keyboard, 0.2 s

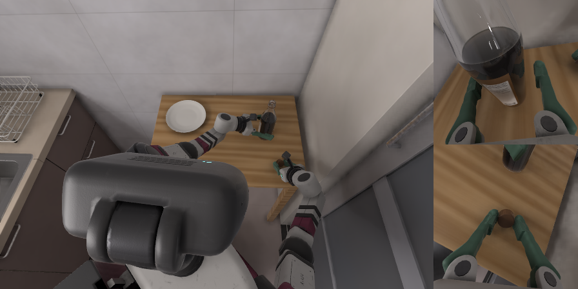R 231 889 419, -19 71 68, 97 1 25, 30. L 184 851 586, 92 37 13, 14 0 -99, 100. Camera 919, -4 86 51, 100 5 0

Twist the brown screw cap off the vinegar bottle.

R> f8 z30
